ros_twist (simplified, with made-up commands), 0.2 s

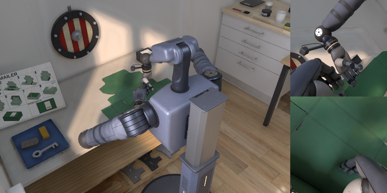R 500 -162 53, -69 3 -72, 72 1 -69, 96, tips 15 -9 124, 21 101 126, 4 102 125, -13 104 122, -28 102 103. L 451 -82 87, 55 -45 -71, -56 43 -71, 10, tips 13 -37 123, 21 -62 125, 4 -61 125, -12 -62 122, -28 -65 109. Base. Camera -621 634 1143, 64 -43 -64, -58 -81 -3

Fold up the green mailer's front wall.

right_twist: {linear: {x: -0.037, y: -0.004, z: -0.045}, angular: {x: 0.02, y: -1.16, z: 0.00}}
right_gripper: {position: 0.096}
right_thumb: {thumb_x: 0.000, thumb_y: 0.000, thumb_z: 0.000}
right_index: {index_x: 0.000, index_y: 0.000, index_z: 0.000}
right_middle: {middle_x: -0.005, middle_y: -0.006, middle_z: 0.002}
right_ring: {ring_x: 0.000, ring_y: 0.000, ring_z: 0.000}
right_little: {little_x: 0.000, little_y: 0.000, little_z: 0.000}
left_twist: {linear: {x: 0.092, y: 0.036, z: -0.018}, angular: {x: 0.01, y: -0.02, z: 0.02}}
left_gripper: {position: 0.006}
left_thumb: {thumb_x: 0.005, thumb_y: 0.006, thumb_z: 0.003}
left_index: {index_x: 0.000, index_y: 0.000, index_z: 0.000}
left_middle: {middle_x: 0.000, middle_y: 0.000, middle_z: 0.000}
left_ring: {ring_x: 0.000, ring_y: 0.000, ring_z: 0.000}
left_little: {little_x: 0.000, little_y: 0.000, little_z: 0.000}
cmd_vel: {linear: {x: 0.000, y: 0.000}, angular: {z: 0.00}}
